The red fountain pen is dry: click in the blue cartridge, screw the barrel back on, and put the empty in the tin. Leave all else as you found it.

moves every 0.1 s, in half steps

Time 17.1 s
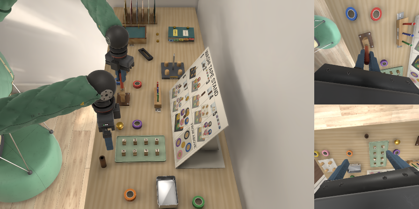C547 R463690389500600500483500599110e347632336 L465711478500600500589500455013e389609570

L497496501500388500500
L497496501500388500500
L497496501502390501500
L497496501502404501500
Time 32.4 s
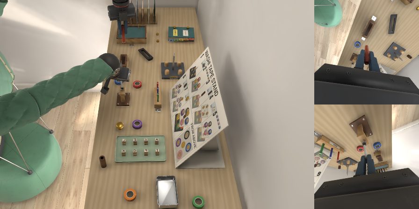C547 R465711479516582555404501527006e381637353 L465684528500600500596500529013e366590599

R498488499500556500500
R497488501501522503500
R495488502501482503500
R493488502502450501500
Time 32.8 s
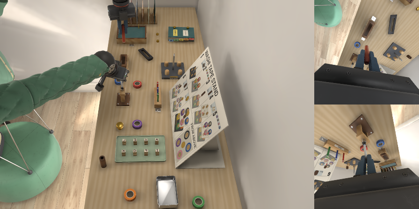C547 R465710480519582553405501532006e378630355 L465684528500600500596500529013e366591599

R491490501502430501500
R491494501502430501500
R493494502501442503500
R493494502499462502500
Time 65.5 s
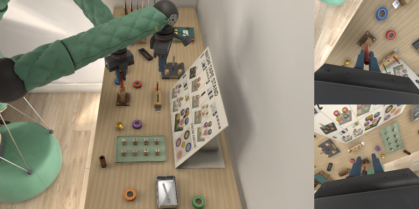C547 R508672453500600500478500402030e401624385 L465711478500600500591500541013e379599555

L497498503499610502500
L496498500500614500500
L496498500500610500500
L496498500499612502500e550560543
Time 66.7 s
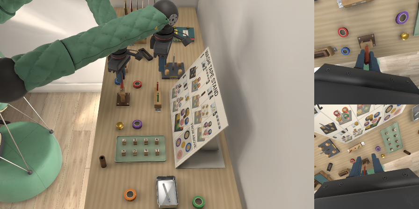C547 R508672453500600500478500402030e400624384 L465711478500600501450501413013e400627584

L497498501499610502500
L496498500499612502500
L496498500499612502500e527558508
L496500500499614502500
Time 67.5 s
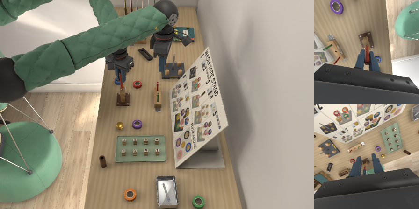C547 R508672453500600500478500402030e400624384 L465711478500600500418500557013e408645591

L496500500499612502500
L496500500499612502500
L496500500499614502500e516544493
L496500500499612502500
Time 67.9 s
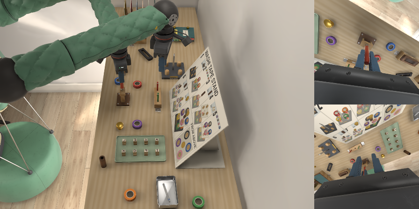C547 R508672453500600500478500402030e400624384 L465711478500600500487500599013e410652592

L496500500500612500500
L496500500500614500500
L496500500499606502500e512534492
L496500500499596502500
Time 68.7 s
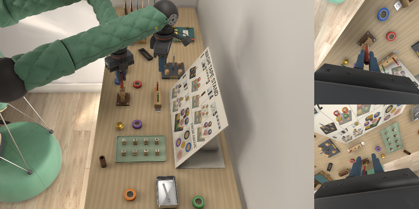C547 R508672453500600500478500402030e400624384 L465711478500600500585500553013e412660593

L496500500500500500513
hold
hold
hold
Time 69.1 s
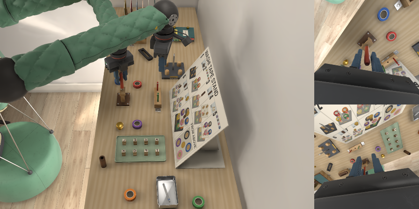C547 R508672453500600500478500402030e400624384 L465712478500600500585500552026e412661593

L497494501500496500500
L497494501500470500500
L497496503500436500500
L497498503500410500500
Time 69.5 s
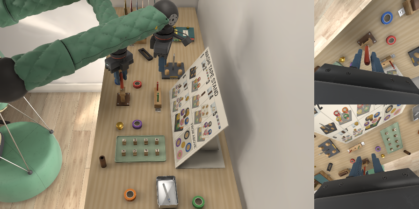C547 R508672453500600500478500402030e400624384 L465711478500600500571500570026e412659593

L499496502500394500500e497482486
L497496501500390500500
L497496501500388500500
L497498501498388499500
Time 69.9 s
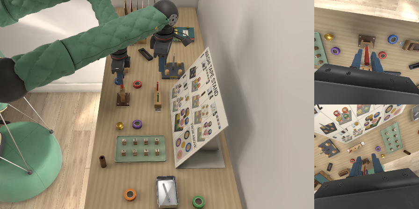C547 R508672453500600500478500402030e400624384 L465712478500600500498500600026e410653592

L499496502498388499500e497480486
L497496503500386500500
L497496501500390500500
L497496501500390500500e495478481
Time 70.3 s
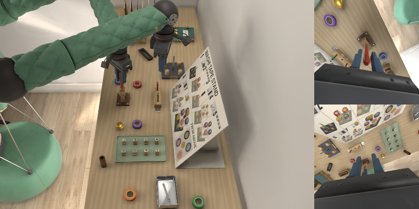C547 R508672453500600500478500402030e400624384 L465711478500600500425500566026e408647591

L497496501500386500500
L497496501500388500500
L497498501500386500500e494476478
L497496501501390498500
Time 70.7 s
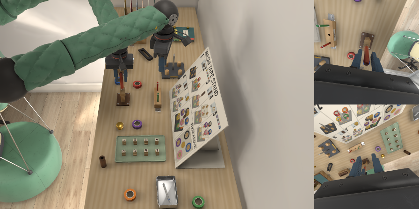C547 R508672453500600500478500402030e400624384 L465712478499600500401499488026e405639589

L497496501501388498500
L497496501498388499500e489470474
L497496503498388499500
L497496503500388500500
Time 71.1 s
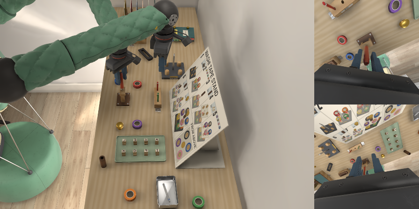C547 R508672453500600500478500402030e400624384 L465711478500600500443500418026e401629585

L497496501500390500500
L498496499500388500500e486468460
L497496501500390500500
L497496501500386500500
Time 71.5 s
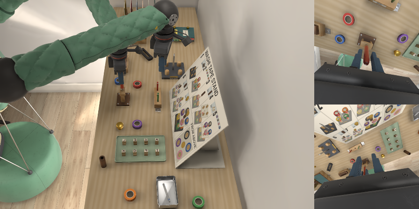C547 R508672453500600500478500402030e400624384 L465712478500600500511500401026e396619579

L497496503500388500500
L499496504500390500500e480468447
L499496502500388500500
L497496501502388501500
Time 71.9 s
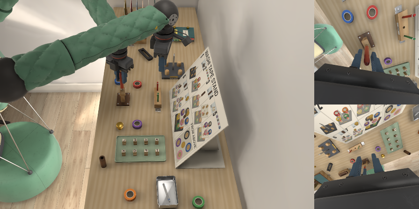C547 R508672453500600500478500402030e400624384 L465711478500600500587500451026e389609570

L497496501502388501500
L497496501501390498500
L497496501501392498500
L497496503500402500500
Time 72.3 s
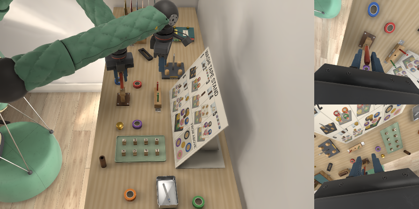C547 R508672453500600500478500402030e400624384 L465711478500600500595500531026e381601558

L497496503500414500500e481490434
L499496502498446499500
Le503508471
L499498504500498500500
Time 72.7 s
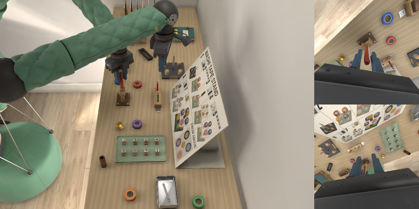C547 R508672452500600500478500402030e401624385 L465711478500600500574500567026e376597549

L497498503
L497498501500500500473
hold
hold
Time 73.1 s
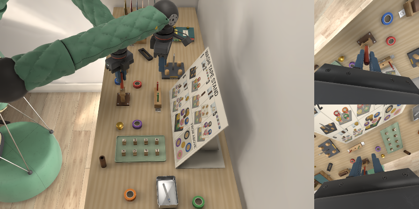C547 R508672453500600500478500402030e401624385 L465711478500600500574500567014e376596548

hold
L497496501500504500500
L496496500500532500500
L496496500500564500500
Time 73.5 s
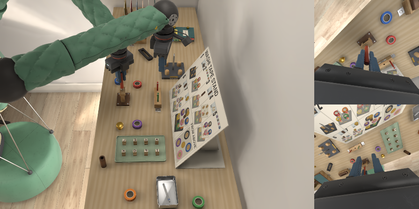C547 R508672453500600500478500402030e401624385 L465711478500600500577500564013e376597550

L497496503499588502500
L497496503499604502500
L497496501497610501500
L496496500499614502500
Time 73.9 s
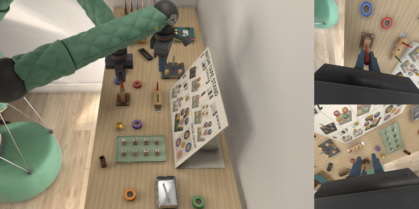C547 R508672453500600500478500402030e400624384 L465711478500600501600500490013e384603562

L496496500499612502500
L496496500497614501500
L496498500497610501500
L496498500499612502500
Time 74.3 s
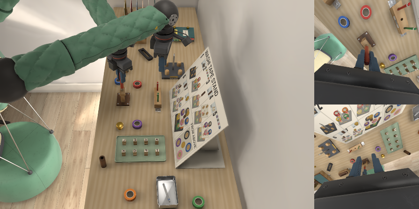C547 R508672453500600500478500402030e400624384 L465711478500600501560500420013e392613574

L497498501499614502500e542566530
L497498501499614502500
L496498500497612501500
L496498500499612502500
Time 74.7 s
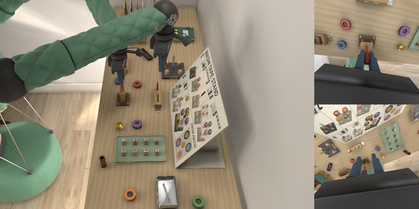C547 R508672453500600500478500402030e400624384 L465712478500600501480501402013e398624582

L496498500499612502500e533560515
L496498500499614502500
L496498500499610502500
L497498501499610502500e527558508
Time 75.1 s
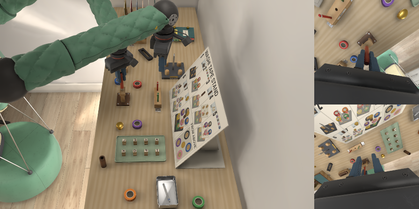C547 R508672453500600500478500402030e400624384 L465712478500600501415501448013e403633587

L497498501499614502500
L496498500500614500500
L496498500500610500500
L496498500499610502500e520548499
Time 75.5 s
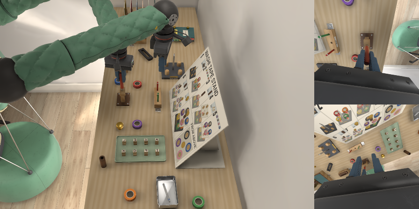C547 R508672453500600500478500402030e400624384 L465712478501600500405501530013e407643590

L497498501499610502500
L496498500500612500500
L496498500500614500500
L497498501499612502500e517546496
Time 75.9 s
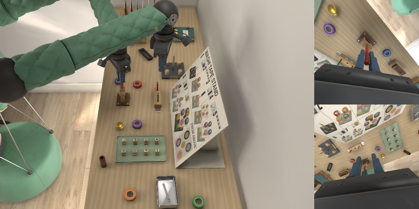C547 R508672453500600500478500402030e400624384 L465712478501600500449500586013e409650592

L497498501499612502500
L496498500500610500500
L496498500500610500500e512538492
L497498501500612500500
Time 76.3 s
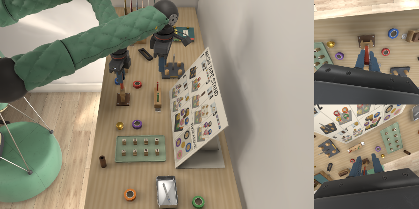C547 R508672453500600500478500402030e400624384 L465712478500600500539500592013e411656593

L496498500500600500500
L497498501500586500500
L497498501500554500500
hold
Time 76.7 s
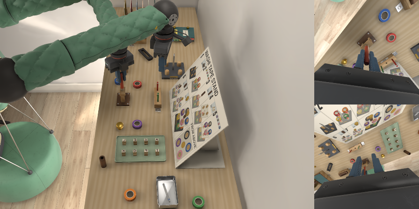C547 R508672453500600500478500402030e400624384 L465712478500600500584500554014e412661593

hold
hold
L496498500500502500526
hold
hold
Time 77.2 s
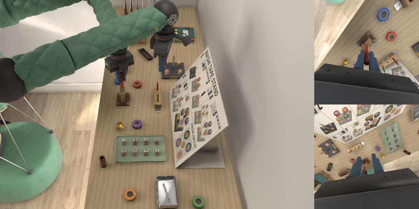C547 R508672453500600500478500402030e400624384 L465712478500600500585500553019e412661593

hold
hold
hold
L499492502
L499482502
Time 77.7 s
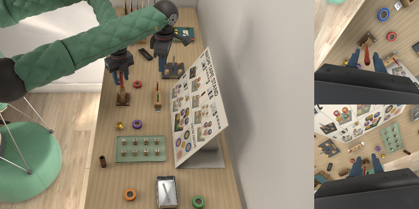C547 R508672453500600500478500402030e400624384 L465712478500600500585500552039e412661593

L497464501
L497444503e497478486
L497428501
L497418501
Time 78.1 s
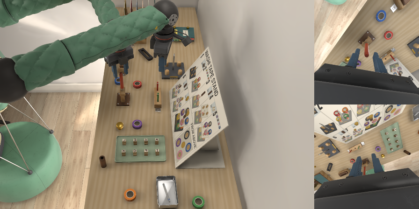C547 R508672453500600500478500402030e400624384 L465703478500600500585500552039e411655592

L497420501
L497440501
L497458501
L497474501
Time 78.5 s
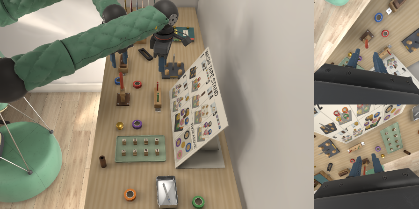C547 R508672453500600500478500402030e400624384 L465688478500600500585500553039e409649591

L497484503
hold
hold
hold
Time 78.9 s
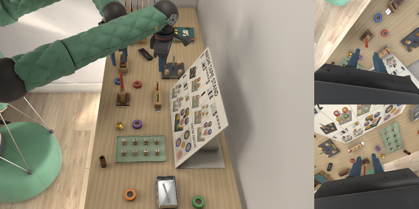C547 R508672453500600500478500402030e400624384 L465687478500600500585500552039e409649590

hold
hold
hold
hold
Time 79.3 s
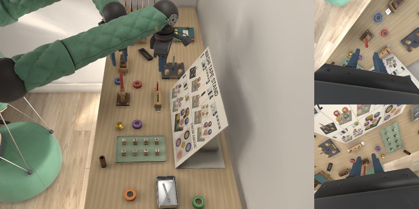C547 R508672453500600500478500402030e400624384 L465687478500600500585500553039e409649590

hold
hold
hold
hold
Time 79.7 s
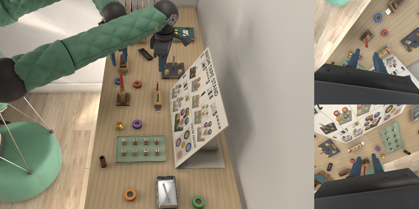C547 R508672453500600500478500402030e400624384 L465687478500600500585500553039e409649590

done
